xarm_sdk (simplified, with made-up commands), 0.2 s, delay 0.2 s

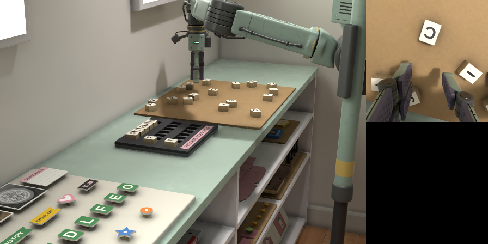R 813 101 73, -1 0 -100, -80 59 1, 39. Base. Camera -855 1239 547, 80 -52 -30, -54 -84 0
arm.set_servo_cartesian([813.0, 101.2, 73.1, 179.5, -0.2, -126.5])
arm.set_gripper_position(277)
base.move(0.0, 0.0, 0.0)

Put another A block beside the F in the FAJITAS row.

arm.set_servo_cartesian([887.2, 21.5, 62.3, 179.9, -0.1, -141.1])
base.move(-0.2, 0.2, 0.0)
